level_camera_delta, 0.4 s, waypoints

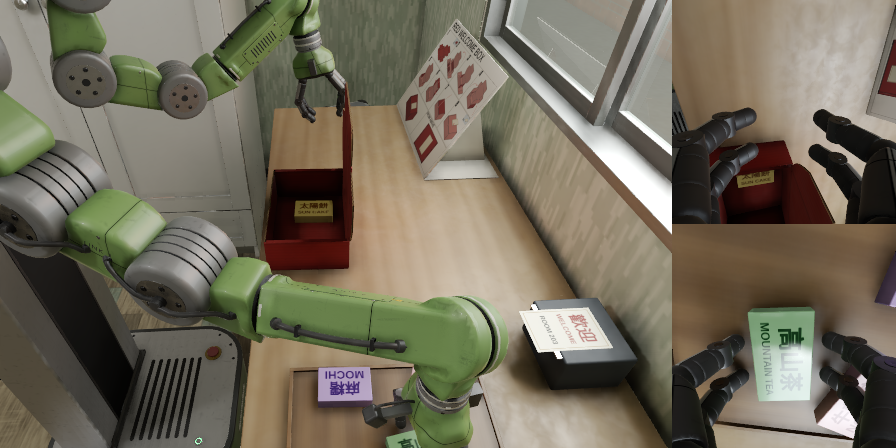R 120 623 265, 0 100 0, -24 0 97, 69, tips 18 -43 147, 18 42 147, -18 42 147, -18 -43 146. L -26 487 991, 22 97 -6, 97 -22 3, 50, tips 19 33 147, 18 -33 147, -18 -33 147, -18 33 147. Base. Camera 646, 0 65 76, 100 0 0

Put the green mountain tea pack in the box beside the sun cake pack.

R500500500500500500489t500505500i500495500m500495500r500505500 L500500500500500500501t500500500i500500500m500500500r500500500 B500500500
